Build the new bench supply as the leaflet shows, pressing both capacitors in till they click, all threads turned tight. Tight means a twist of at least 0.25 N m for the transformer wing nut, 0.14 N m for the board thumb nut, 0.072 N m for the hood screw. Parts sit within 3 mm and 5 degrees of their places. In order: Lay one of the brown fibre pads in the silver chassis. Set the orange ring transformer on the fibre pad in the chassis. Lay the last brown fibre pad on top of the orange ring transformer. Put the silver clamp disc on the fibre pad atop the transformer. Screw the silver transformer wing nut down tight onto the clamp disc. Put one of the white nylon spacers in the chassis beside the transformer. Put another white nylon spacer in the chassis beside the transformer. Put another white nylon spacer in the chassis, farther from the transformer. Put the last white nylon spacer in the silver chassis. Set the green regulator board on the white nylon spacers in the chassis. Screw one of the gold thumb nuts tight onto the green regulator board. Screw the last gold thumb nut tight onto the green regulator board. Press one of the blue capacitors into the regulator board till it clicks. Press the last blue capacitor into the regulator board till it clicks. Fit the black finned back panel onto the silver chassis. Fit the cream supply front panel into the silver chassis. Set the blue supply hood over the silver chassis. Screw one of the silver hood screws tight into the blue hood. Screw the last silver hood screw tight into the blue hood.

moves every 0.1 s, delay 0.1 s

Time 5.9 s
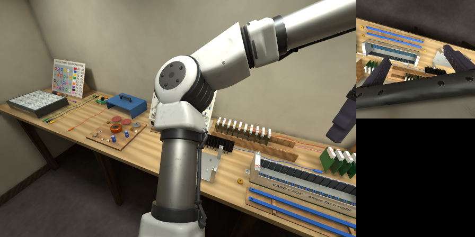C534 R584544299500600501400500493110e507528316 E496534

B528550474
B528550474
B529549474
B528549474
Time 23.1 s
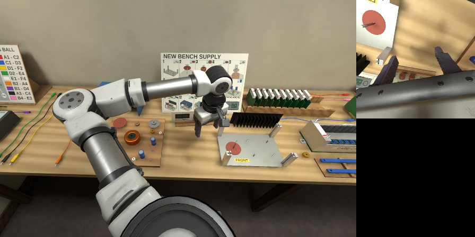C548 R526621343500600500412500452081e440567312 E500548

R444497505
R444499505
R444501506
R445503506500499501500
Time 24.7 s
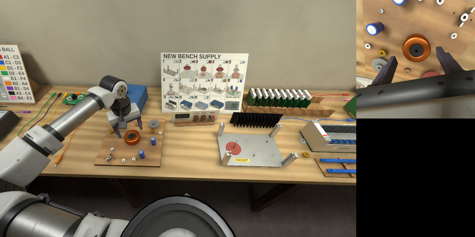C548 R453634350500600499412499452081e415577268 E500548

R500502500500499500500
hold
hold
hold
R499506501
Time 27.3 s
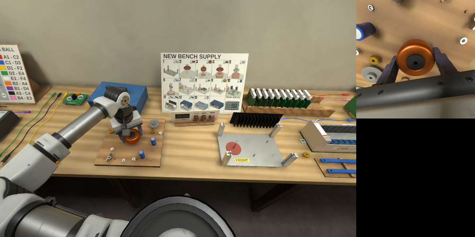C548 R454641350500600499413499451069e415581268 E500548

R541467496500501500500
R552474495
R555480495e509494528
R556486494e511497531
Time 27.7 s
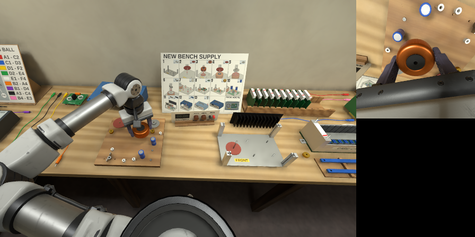C548 R468630349499600500413499452069e416576274 E500548

R557489494e514496534
R557492494e516492535
R558494495e519495538
R557495495
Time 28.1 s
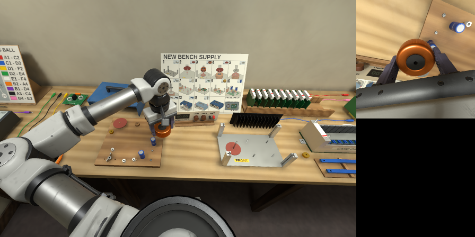C548 R491626346499600500413499452069e422574287 E500548

R558496494
R557498494500501500500
R558498494
R558499494
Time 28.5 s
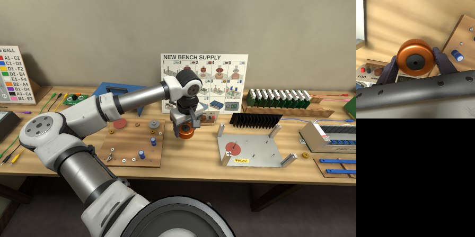C548 R514625344499600500412499452069e433572304 E500548

R557499494
R557500495
R557501495
R557503494
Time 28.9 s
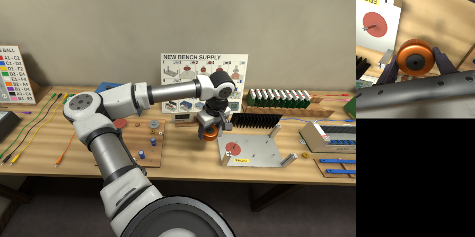C548 R537626341499600500412499452069e449571320 E500548

R555503494501501499500e549503526
R548505495
R538506496
R521507498
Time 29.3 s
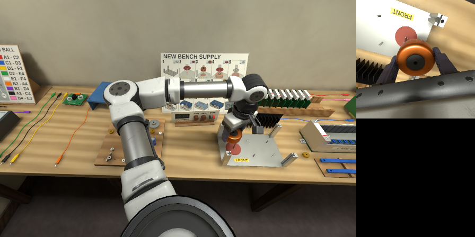C548 R561627339500600501412500453069e472570332 E500548

R507507499
hold
R499500500
hold
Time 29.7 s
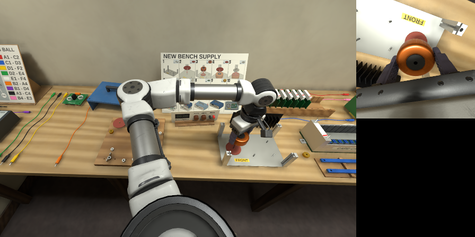C548 R564630339500600501412500453069e473572332 E500548

hold
R500501500
R499504500
R500507500
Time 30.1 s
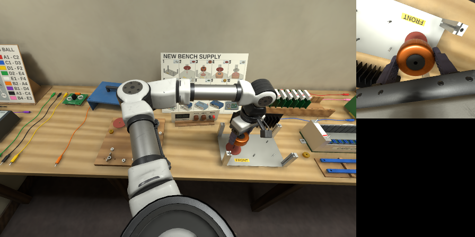C548 R565630339500600501412500453069e473572333 E500548

R500508500
R500512500
R500517500
R500524500
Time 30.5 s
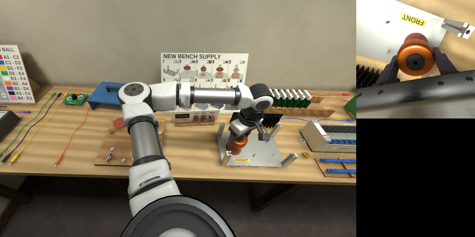C548 R564635339500600501412500453069e473574333 E500548

R500527500
R500523499
R500516499
R500507500
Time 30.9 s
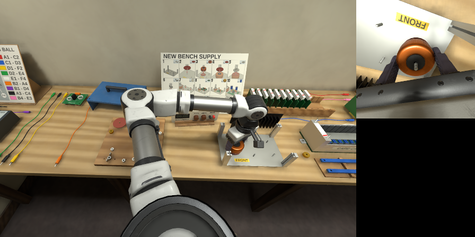C548 R564646338500600501412500453069e474579333 E500548

R500501500
hold
hold
R500500500500500500510
R500500500500500500508
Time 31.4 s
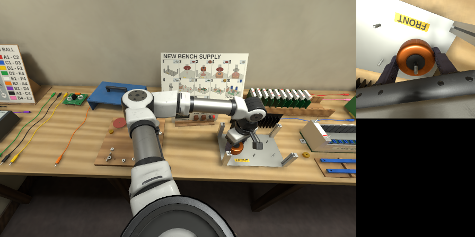C548 R564647339500600501412500453069e474580333 E500548

hold
hold
hold
hold
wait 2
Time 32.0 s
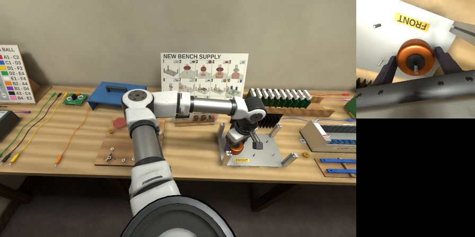C548 R564647339500600501412500453079e474580333 E500548

hold
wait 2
R500494500
R500488500
R500480500
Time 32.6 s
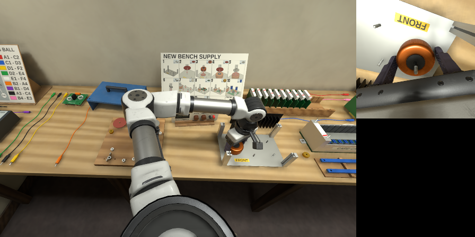C548 R564645339500600501412500453077e474579333 E500548

R498474500
R489466503
R477460506e478483491
R463464510499499501500e468486486
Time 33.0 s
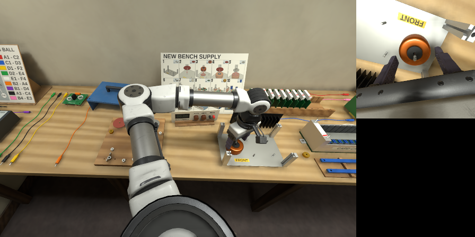C548 R563636339500600501412500453077e472574332 E500548

R453472512
R447481514500499500500
R444486514
R444491514
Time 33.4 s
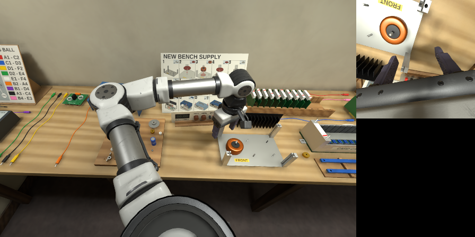C548 R543623344500600500412500452077e452569322 E500548

R444493515
R444495515500499501500
R443497515
R443498515
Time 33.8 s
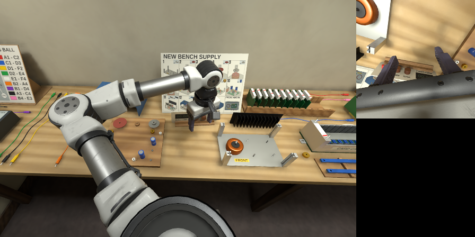C548 R520621350500600500413500451077e437569309 E500548

R443500515500499500500
R443501515
R443502515e481507473
R444503514
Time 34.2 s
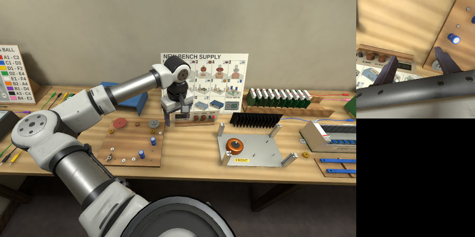C548 R500621356500600500413500450077e429570299 E500548

R444504514500499501500
R443505515
R443506515500499500500
R444508515
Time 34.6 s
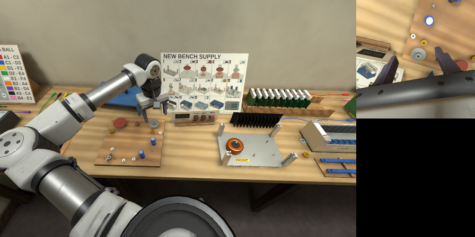C548 R477622362499600500414499450077e423572289 E500548

R444509514
R445511514500499501500
R445513514
R446517514
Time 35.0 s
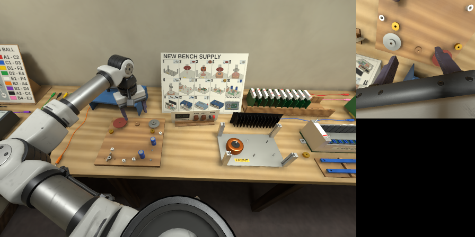C548 R455625368500600500414500449077e420574284 E500548

R450521513
R462525510500499500500
R476527507
R489521504
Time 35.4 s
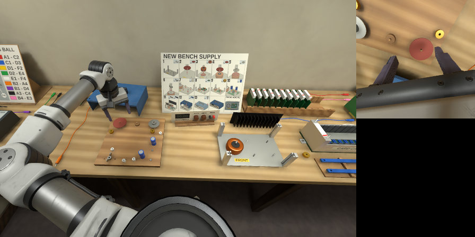C548 R435633373500600499414499448077e420577284 E500548

R497512501
R500505500
hold
hold
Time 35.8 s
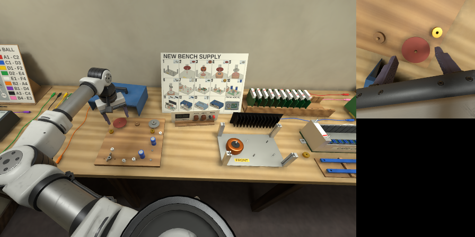C548 R432639374500600499414499448077e420580284 E500548

hold
R500505501
R499511501501500501500
R499516501
R500515500
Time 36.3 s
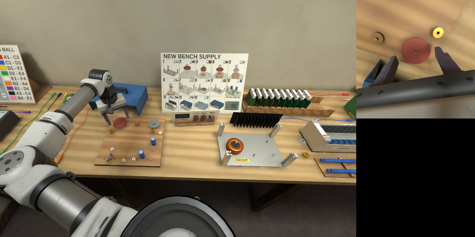C548 R432642374499600500414499448077e420581284 E500548

R500510500
hold
hold
R500500500500500500478
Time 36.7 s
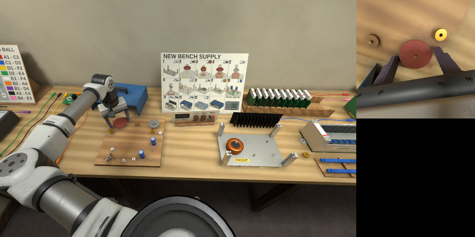C548 R432646374499600500414499448077e420583284 E500548

hold
hold
hold
hold
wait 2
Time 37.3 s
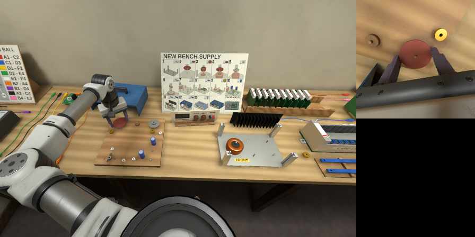C548 R432646374499600500414499448063e420583284 E500548

hold
R500491500e500500500
R502483499500498500500
R514482496500492500500
R528486492500485500500
R540490490500481499500
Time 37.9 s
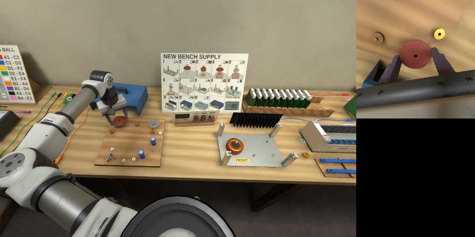C548 R434641374499600500417499444063e420582283 E500548

R544490489500480499500
R546491488500480499500
R546491488499480500500
R547492488499479500500
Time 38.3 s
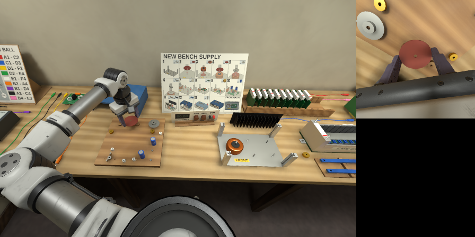C548 R450637369499600501435500424063e420581283 E500548

R547492488500479500500
R546492488500480499500e506501512
R546492488500480499500
R546492488500480499500
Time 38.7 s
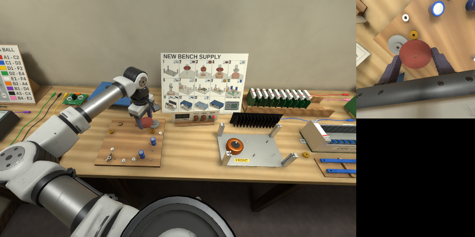C548 R469634364499600500459500409063e421579287 E500548

R547492488500480500500
R546492488500479500500
R547493488500479500500
R546493489500480499500
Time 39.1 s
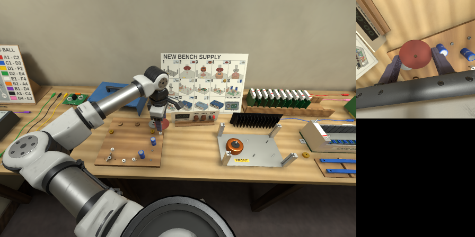C548 R488631359499600500486500401063e425578294 E500548

R546493488500480499500
R546493488500480499500e519498526
R547494488500480500500e521500527
R547494488499479500500e524499529
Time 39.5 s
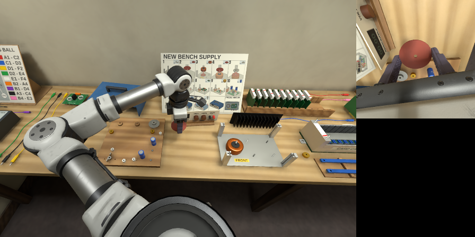C548 R506628354499600501514501401063e432576303 E500548

R547494488499479500500e525495527
R547495488500480499500
R547496488500480499500
R546496488500479500500
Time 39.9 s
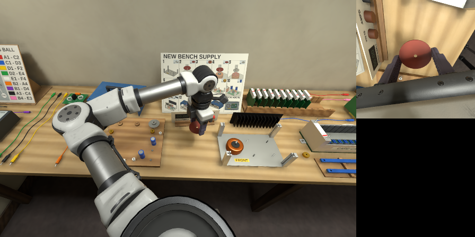C548 R525625349499600500541500409063e442575314 E500548

R546497488500479500500
R547499488500480500500
R547501488500480499500
R546504488500480500500e540500521
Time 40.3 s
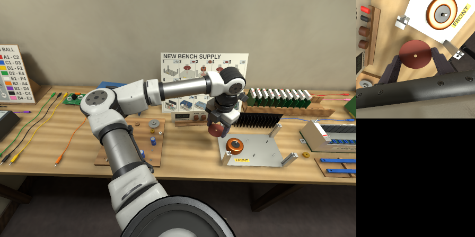C548 R544624344499600500565501424063e456572324 E500548

R543506489500480500500e537503518
R534511491500480500500
R524515494500481499500
R512515497500487499500
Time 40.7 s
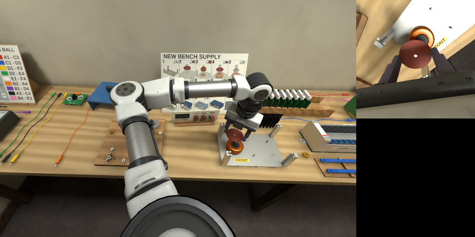C548 R561627340499600500584501445063e471572332 E500548

R504511499
hold
hold
R500500500
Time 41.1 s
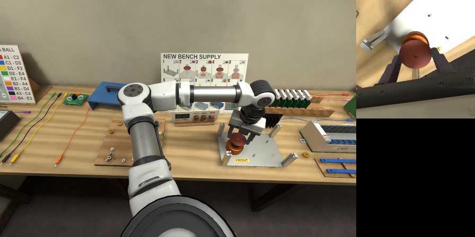C548 R564631339500600500589500455063e473574333 E500548

hold
hold
R500503500
R500506500
R500509500
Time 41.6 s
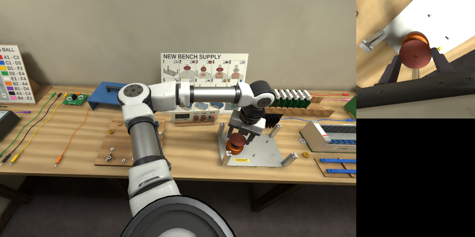C548 R564632339500600500589500455063e473575333 E500548

R500510500
R500512500
R500514500
R500514500
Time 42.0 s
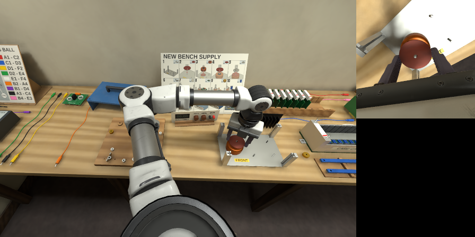C548 R564637339500600500589500455063e473576333 E500548

R500511500
R500506500501500500500
hold
hold
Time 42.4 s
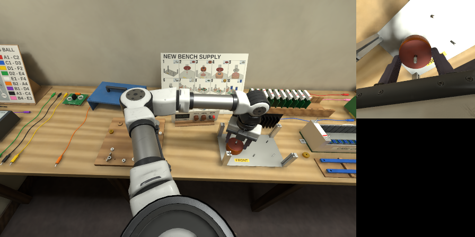C548 R564640339500600501589500455063e473579333 E500548

hold
R500500500500500500510
hold
hold
hold
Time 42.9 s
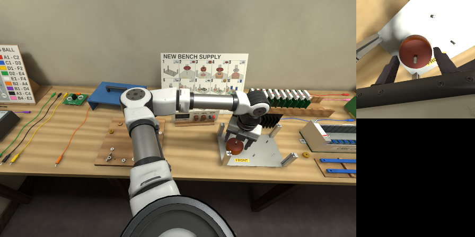C548 R564640339500600501589501455073e473578333 E500548

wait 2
R500494500
R499487501500499500500
R494475502500493500500
R487466505499487500500
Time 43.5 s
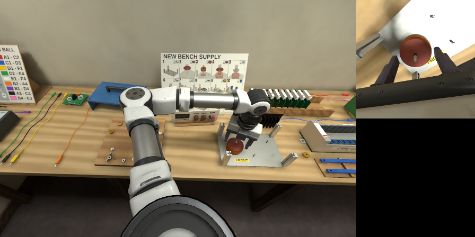C548 R564638339500600501589501455073e473577333 E500548

R473464510500483500500
R461468515500483500460
R451476517500483500460e459491479
R448483519499483500460e459497477
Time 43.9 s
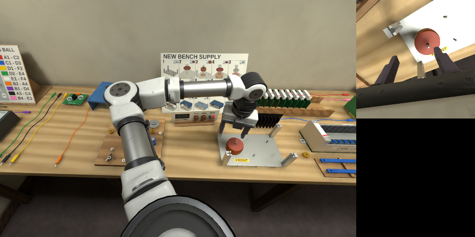C548 R555625343500600501597500475073e464570329 E500548

R446490520499483501500
R446493520500483501500
R446496520500483501471
R445498520500483500500
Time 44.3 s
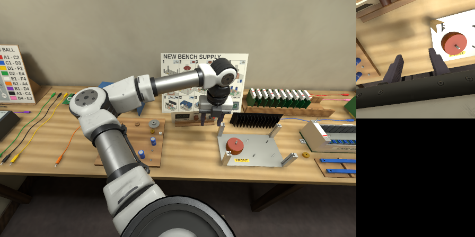C548 R533620350499600500600501498046e448569319 E500548

R445501521500483500500
R445504520500483500500
R446506520500483501500e478505476
R446508520500483501500e481507478
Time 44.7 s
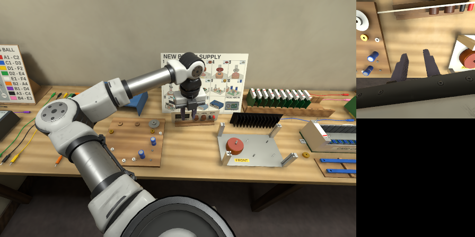C548 R511620359500600500598500522032e436569308 E500548

R447511520500483501500e482508478
R447514520500483500500
R449520519500483500500
R454524517501483500500
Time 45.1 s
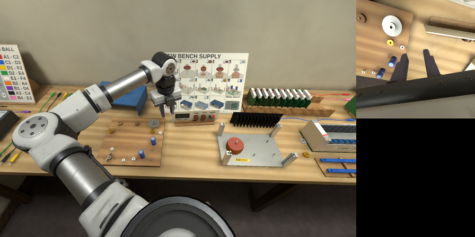C548 R490623367499600500589501545032e429572299 E500548

R466529513501483501500
R479528508500484501500
R491521504500490501500
R497513501500496500500
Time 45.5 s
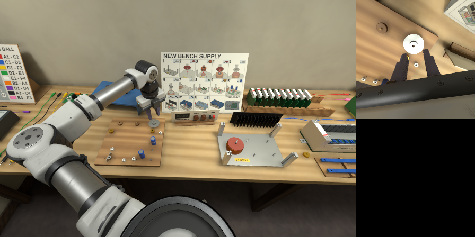C548 R474635373499600499575501566032e426577296 E500548

hold
hold
hold
hold
R500506500
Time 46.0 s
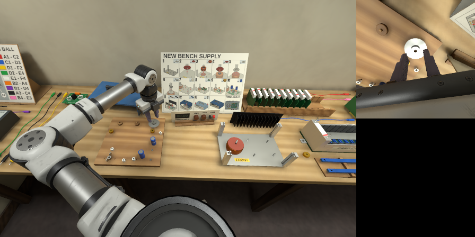C548 R474637373499600500574501567032e426578295 E500548

R500512500
R501515500
R501514500
R500512500
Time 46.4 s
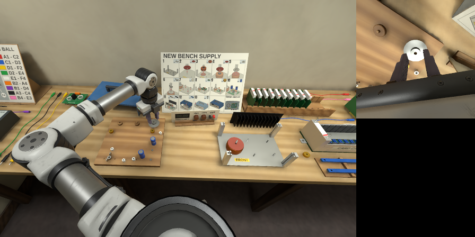C548 R474641373499600500574501567032e426580295 E500548

R500509500
R500505500
hold
hold
